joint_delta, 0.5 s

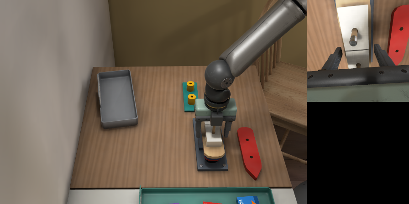R joints 10 40 24 95 -20 50 -68, 589 68 77, 0 0 -100, -100 -1 0, 72. Torso joints 467. Base. Camera 743 828 929, 2 -72 -69, -100 -1 -2

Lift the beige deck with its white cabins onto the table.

R500500500500500500500475 B500500500
